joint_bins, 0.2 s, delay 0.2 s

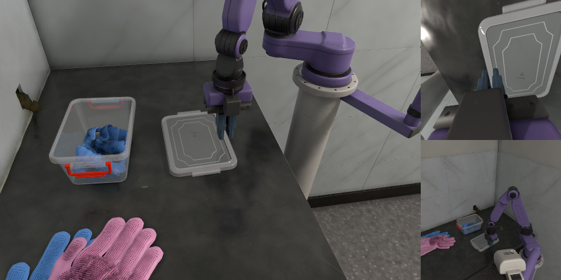R joints 48 -71 21 139 0 20 -46, 317 -6 24, 0 0 -100, 93 -37 0, 11. Camera 680 451 495, -44 -62 -65, -83 56 2

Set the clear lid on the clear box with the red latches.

127 135 109 116 127 158 126 0
